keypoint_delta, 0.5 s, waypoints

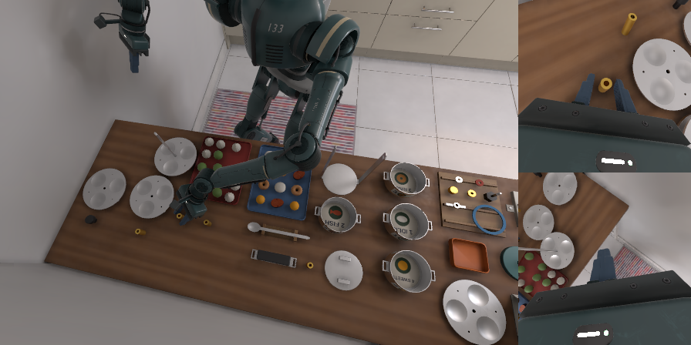R -462 586 632, -39 86 -32, -61 2 80, 0. L -324 805 164, -60 71 -37, -53 -1 84, 36. Base. Camera 833, -5 93 37, 100 6 0

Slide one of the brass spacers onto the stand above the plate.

R501500499499499501499499501 L501500500511499480485499520 B500500500
